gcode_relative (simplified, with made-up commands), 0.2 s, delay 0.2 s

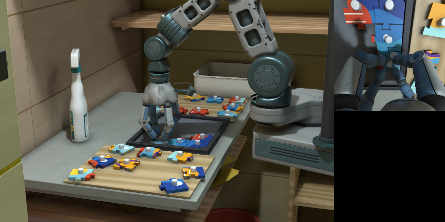R 436 223 47, -1 0 -100, 48 88 -1, 29, tips 0 -24 157, 23 0 157, 0 25 157, -24 0 157. Base. Camera -466 1528 614, 53 -79 -30, -83 -55 -2

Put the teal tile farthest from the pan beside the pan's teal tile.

G91 G1 X5.6 Y36.1 Z12.2 A0.0 B-0.1 C-9.1 S20.4
M100 (thumb) 0.0 -1.4 0.4
M100 (index) 1.8 0.0 0.7
M100 (middle) 0.0 1.3 0.7
M100 (ring) -1.3 0.0 0.8
